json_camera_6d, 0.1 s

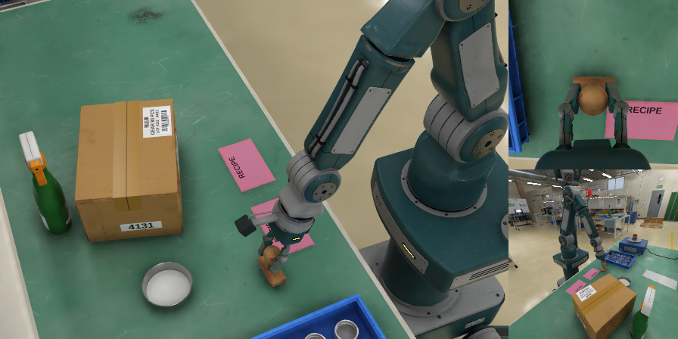R 28 156 1152, -33 73 59, -49 -67 56, 29. Camera 1038, 0 -64 -77
{"arm": {"position": [0.028, 0.156, 1.152], "rotation": [-0.810, 0.104, -0.577, -0.486, -0.670, 0.561], "gripper": 0.029}}

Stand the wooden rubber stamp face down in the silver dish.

{"arm": {"position": [0.017, 0.145, 1.135], "rotation": [-0.816, 0.098, -0.569, -0.474, -0.675, 0.565], "gripper": 0.022}}
